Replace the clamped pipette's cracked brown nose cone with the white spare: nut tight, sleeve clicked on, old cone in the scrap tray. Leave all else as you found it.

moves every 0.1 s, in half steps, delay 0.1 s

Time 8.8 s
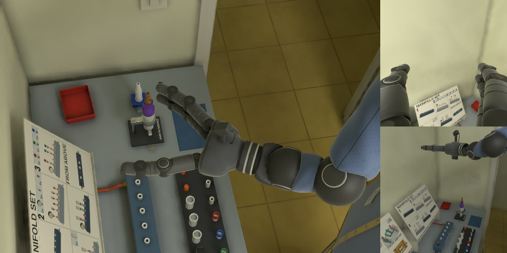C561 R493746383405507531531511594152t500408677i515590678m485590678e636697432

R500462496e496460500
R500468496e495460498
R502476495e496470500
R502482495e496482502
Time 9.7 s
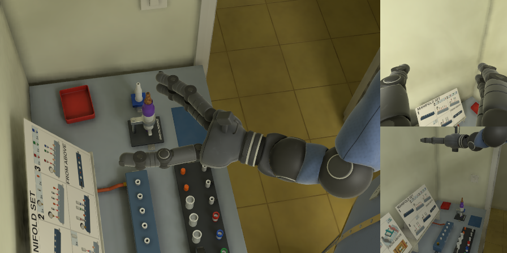C561 R493738383405507531531511594152t500408677i515590678m485590678e635686431

R506516508499500498500t500507500i500493500m500493500
R508538525500500494500t500512500i500488500m500488500
R509560542499500492500t500511500i500489500m500489500
R511572552498500490500t500509499i500490499m500490499e486506538
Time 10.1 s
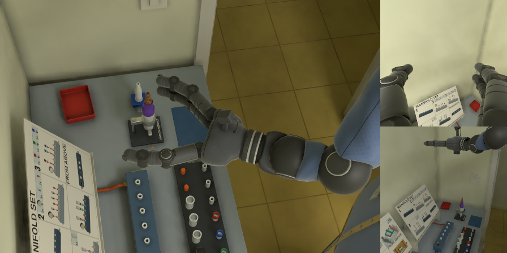C561 R494743386405510531531510594140t500418677i515580679m485580679e635686434

R512582556498502490500t500507499i500489499m500489499e486508540
R514582555497502488500t500506500i500489500m500489500e482512544
R514584555499502487500t500506500i500488500m500488500e479514550
R515584557499502487500t500507500i500488500m500488500e477514549
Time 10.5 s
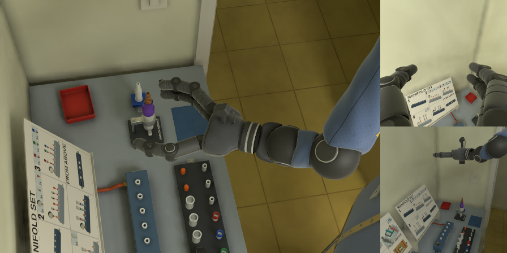C561 R496761399406518531533510594117t500427677i515567678m485567678e632688443

R514586555497502488500t500508500i500488500m500488500e475518549
R512584556497500488500t500508500i500488500m500488500e476518551
R512584556499500487500t500509500i500488500m500488500
R514584555499502487500t500509500i500488500m500488500
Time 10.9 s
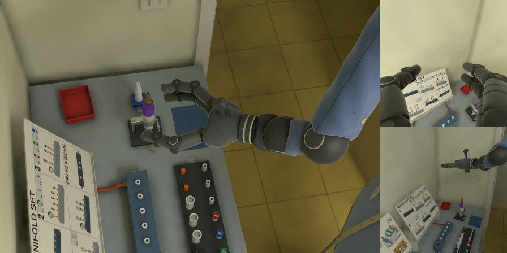C561 R499780412408525530533508594093t500437677i515552678m485552678e627691453

R513586557497502488500t500510500i500488500m500488500
R512584556497502488500t500510500i500495500m500495500e473528555
R513586557499502487500t500510500i500495500m500495500e473528555
R514584555499500487500t500512500i500496500m500496500e472532557
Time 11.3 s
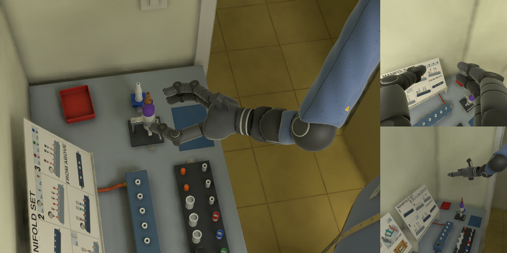C561 R501799425411534531535507593069t500449677i515540678m485540678e621696463

R514584555497500488500t500512500e471536562
R512584556497502488500t500507499i500493499m500493499e470540564
R512584556497502488500t500502500i500499500m500499500e472546568
R512586556499500487500t500501500e474548569
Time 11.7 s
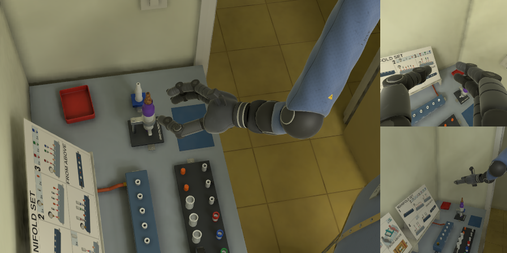C561 R504818437414541531536505593051t500461676i515535678m485535678e615703475

R515586557499500487500e476550573
R514584555497502488500e477554575
R512584556497502488500t500501500e481560579
R513584557499500487500e486562581
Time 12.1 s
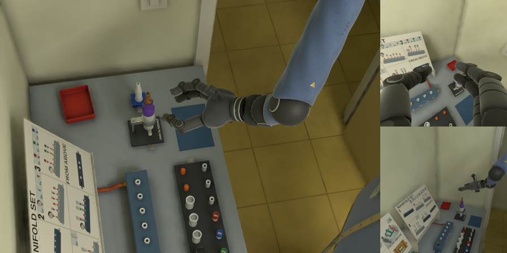C561 R507838450418549530537504593052t500461676i515536678m485536678e610713488

R513584557497500488500e491564582
R512584556497500488500e493570583
R510586554497500488500e498576583
R506586556497502488500
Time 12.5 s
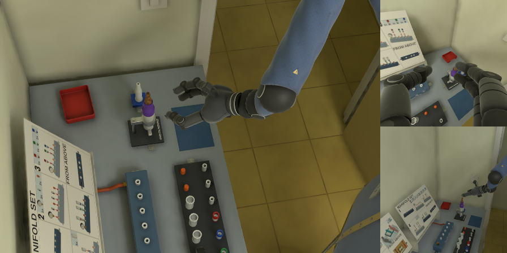C561 R509857463423556530537502593052t500462676i515536678m485536678e607726504

R496584554498500490500
R486584551499500492500
R473580546500500494500e493582561
R462572539498500496500
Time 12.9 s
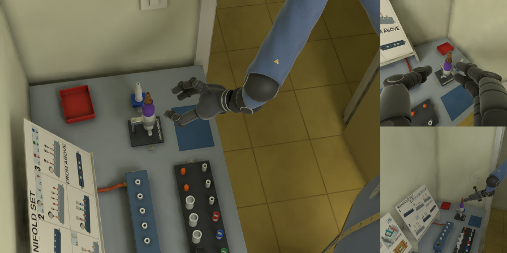C561 R508876475427562530538500593052t500462676i515536678m485536678e606743519

R461554527499500498500e496580554
R469534515e501582554
R483516505e508566544
R494504500e511544532
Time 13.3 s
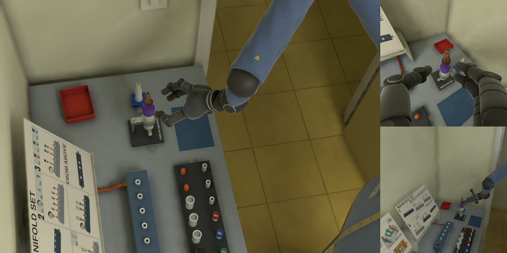C561 R500887481429563530538500592052t500462676i515536678m485536678e603758529

Re508526520
R500494496500500500500
hold
hold
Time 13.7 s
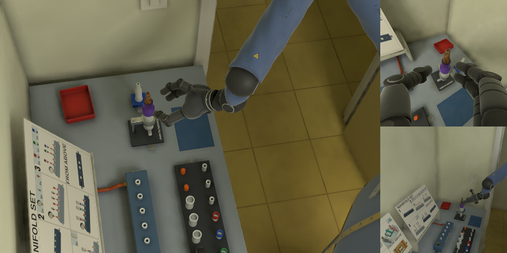C561 R500887481429563529538500592052t500462676i515536678m485536678e604763532

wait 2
R502496495
hold
R502496495
hold
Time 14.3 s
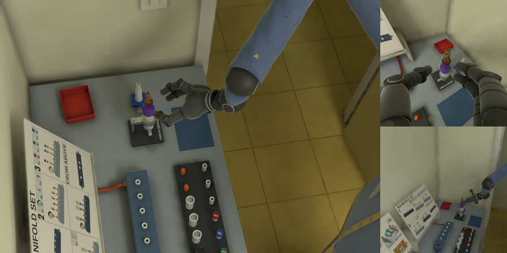C561 R500887481428563529538500593052t500462676i515536678m485536678e604763532

hold
R485516506t500504500i500496500m500496500e510554535
R469534519t500505500i500495500m500495500e508586546
R465542525t500505500i500495500m500495500
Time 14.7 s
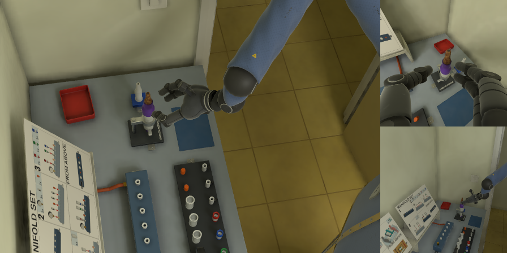C561 R498889482429564529538500592048t500464677i515534678m485534678e604766534

R466534518t500505500i500495500m500495500
R473524509t500505500i500495500m500495500
R480520504t500505500i500495500m500495500
R484512504t500505500i500495500m500495500
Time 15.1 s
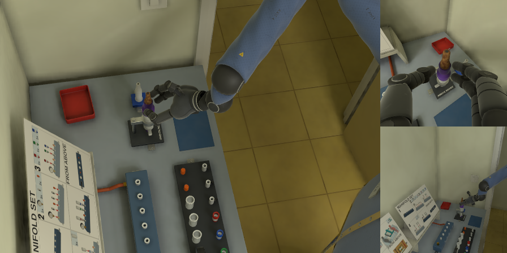C561 R491897486429564530538500592035t500471676i515528678m485528678e603777538

R490508502t500505500i500495500m500495500
Rt500505500i500495500m500495500
R499500498t500505500i500495500m500501500
Rt500500501i500499500m500499500
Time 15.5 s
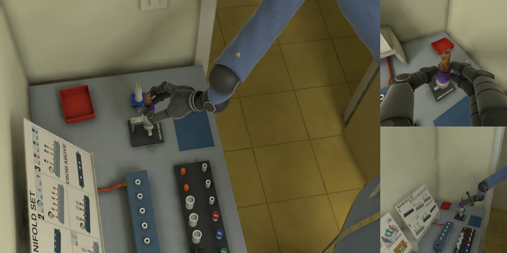C561 R490898487429563530538500592025t500476677i515523678m485524678e602779538

Rt500510496i500492497m500491497
R498498496t500521490i500483493m500482494
R498494496t500529485i500477490m500476491
R500486496t500528486
R500474496m500476491
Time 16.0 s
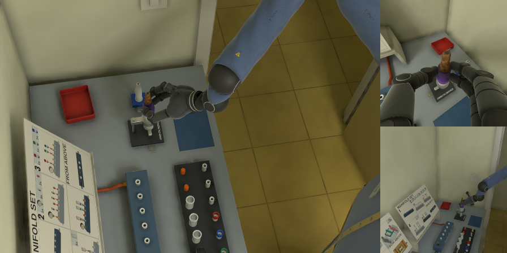C561 R489898487429564530538499592021t500479676i515521677m485523677e602779538

R502464495t500526487i500477491
R501444497t500526488e522468502
R501420497e530452500
R500400496e536444498
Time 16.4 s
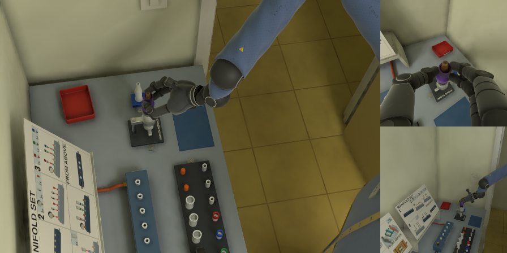C561 R489889487428563529538500593020t500479675i515522678m485523677e604775538

R506392498e540442497
R520400507499504498500e548444500
R540422518500506496500e552454506
R564472530500508494500e549480514
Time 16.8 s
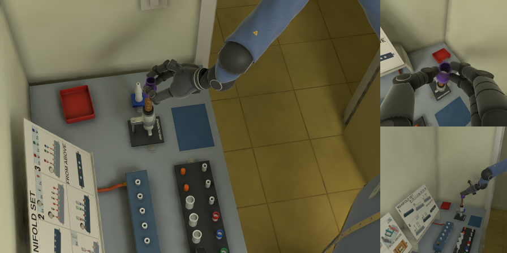C561 R492869488429564530539500592020t500479675i515522678m485523677e613761536

R581518538499512492500e542502524
R586548540499512492500e537516526
R581560538501512491500e526526526
R572572533501512491500e515538526
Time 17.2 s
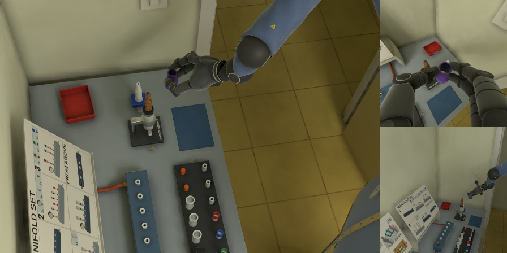C561 R509873497435568534545499589020t500479675i515522678m485523677e622759540

R563582528500510494500e505548524
R552594522500508496500e497556523
R538600514500506496500e485564521
R523604508e478574520
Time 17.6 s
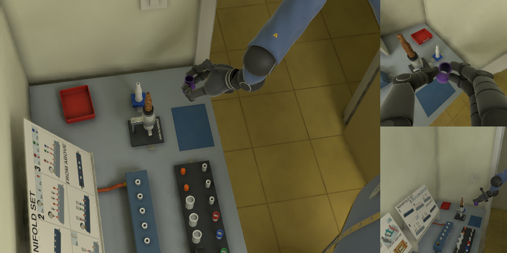C561 R521892503440570538551497586020t500479675i515522678m485523677e624768545

R512606504501502497500e475580519
R506606500e476582516
R503598497500500500500e483582516
R502580495e501586523
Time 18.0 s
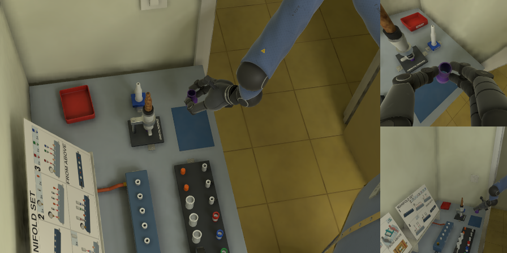C561 R523915504442571539552496585020t500479675i515522678m485523677e617783548

R502558495e516588528
R501530497e522556521
Re518522512
hold
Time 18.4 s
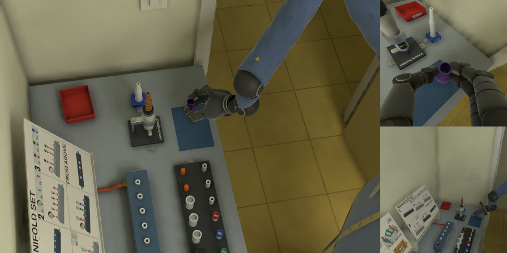C561 R524926504442571539552496585020t500479675i515522678m485523677e616798551

R502496495
hold
R501500497
R501510497502500504500e514538514
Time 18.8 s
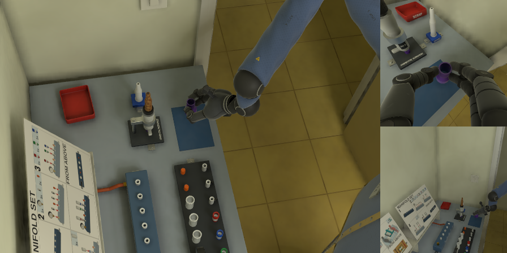C561 R524926504442571539552496585020t500479675i515522678m485523677e616798551

R502522495504500505500e523566519
R504528494505500507500e530580520
R502526495505500507500e529576518
R502516495e521552515
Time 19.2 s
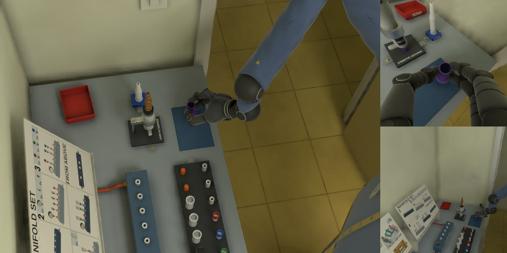C561 R524931504440568541553496585020t500479675i515522678m485523677e619808554

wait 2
R500500496t500520492i500482494m500481494
R500498496t500507498i500494498m500494498
Rt500499500i500501500m500501500
R501498497t500498500i500502500m500502500
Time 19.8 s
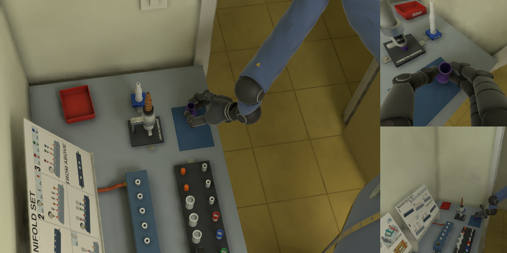C561 R524932504439567541553495585022t500479676i515523678m485524678e621814555

Rt500497500i500502500m500503500
R502494495t500496500i500503500m500504500
R511474489t500491500i500507500m500508500
R519448483496504500500m500505500
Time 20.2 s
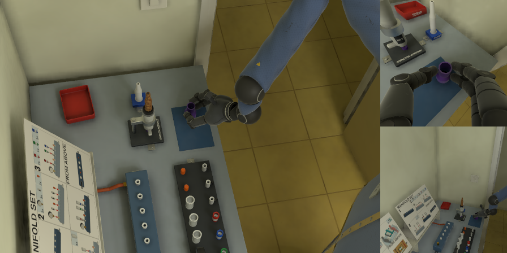C561 R525931504439567541552496585030t500474676i515526678m485528678e621814555

R516422481478518500500t500495501m500502500
R503408481459536500500e513436499
R488408488445552497500e517432499
R476414495439562495500e516438498
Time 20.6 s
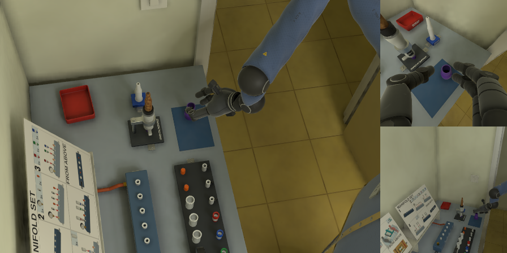C561 R527916500445575536566513574041t500467677i515531678m485532678e622805555

R471418497439568493500e510446494
R468418496442572491500
R467418494447576487500
R466418492450580484500
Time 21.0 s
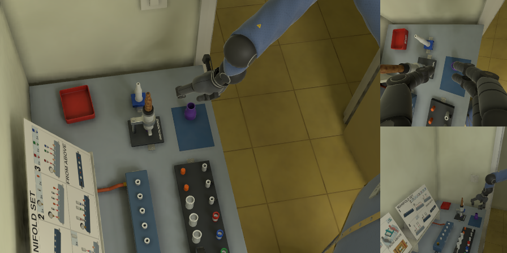C561 R521900500463590523592532523041t500467677i515531678m485531678e624793553

R460420488456588482500e456468473
R455424486460594482500e443462463
R449432482467598483500e437430446
R447442481473598483500e437400431
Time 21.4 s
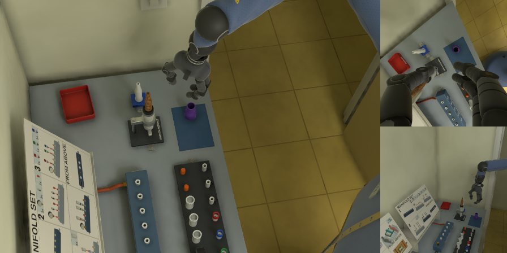C561 R513885498486599508587517453041t500467677i515531678m485531678e615785548

R443450476481598486500e433414426
R437462474489598489500e430446429
R434478471492600492500e427488444
R431492468497602497500e430518455
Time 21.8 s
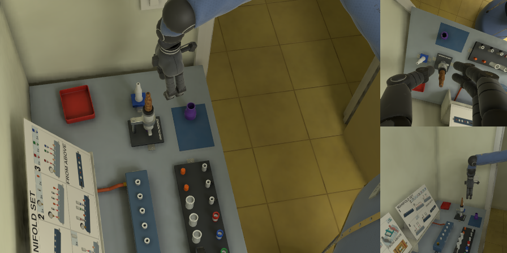C561 R500876493499600501534501406041t500467677i515531678m485531678e602768533

R441514472500602500500e438542471
R459534478500600500500e453552485
R474548485501598502500e466556497
R489560489501596502500e477564507
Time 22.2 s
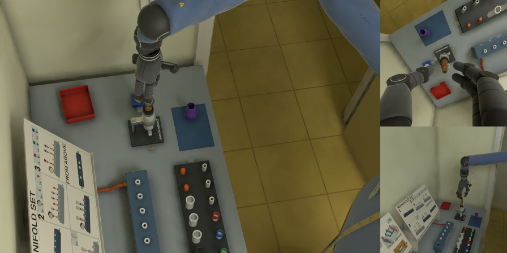C561 R489881489501600499460500408041t500467677i515531678m485531678e589774526

R498562494501590502500e487554510
R501554497501574502500e492522501
R500536496501550502500e492496492
R500516496501526502500e496486491
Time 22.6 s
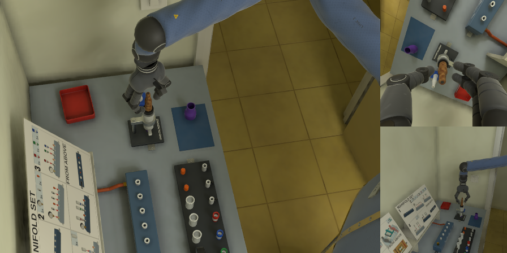C561 R487894488500600500415500447041t500467677i515531678m485531678e586782526

Re497488493
R502496499
R502496499
R502498499500500500500
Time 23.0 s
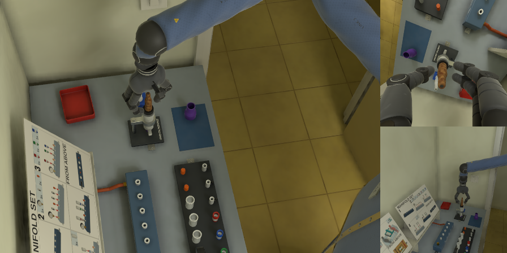C561 R487895488500600500412500453041t500467677i515531678m485531678e585779525

hold
R501508497t500505500i500495500m500496500e494502496
R502534499e489498489
R504550500t500505500i500495500m500496500e488508492
